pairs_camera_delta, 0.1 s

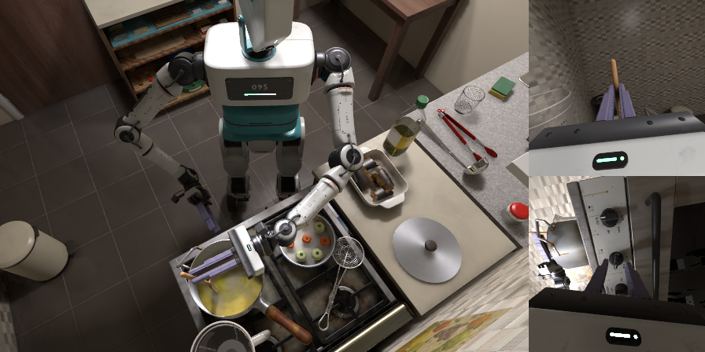R -190 198 1244, 50 75 -42, 27 33 91, 40. L -175 255 832, -89 39 -22, -45 -78 43, 11. Base. Camera 1978, -1 -48 -88

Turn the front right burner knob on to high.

R: position x=+0 y=+0 z=+0 | L: position x=+4 y=-31 z=+17 rotation rx=+0.0 ry=+0.8 rz=+1.5 grip=-11 | base forward=+0 left=+0 turn_left=+0.0
